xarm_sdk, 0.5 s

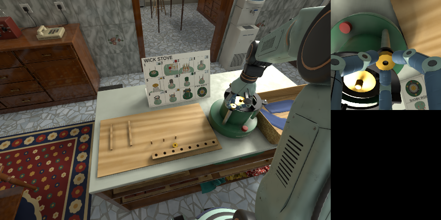R 424 -207 1032, -1 1 -100, 80 59 0, 23, tips 0 -20 145, 16 10 145, -17 9 145. Base. Head -12 50. Camera 47 194 1534, 63 -13 -77, -21 -98 0
arm.set_servo_cartesian([423.6, -206.8, 1032.0, 179.9, -0.8, 126.5])
arm.set_gripper_position(135)
arm.move_thumb(0.0, -19.9, 144.7)
arm.move_index(15.6, 9.5, 145.4)
arm.move_middle(-17.4, 9.1, 145.2)
base.move(0.0, 0.0, 0.0)
head.move(-12.1, 49.9)

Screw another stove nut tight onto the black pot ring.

arm.set_servo_cartesian([423.1, -207.0, 1031.7, 180.1, -0.5, 69.0])
arm.set_gripper_position(44)
arm.move_thumb(0.0, -13.0, 141.7)
arm.move_index(4.1, 2.8, 139.3)
arm.move_middle(-5.7, 3.4, 140.1)
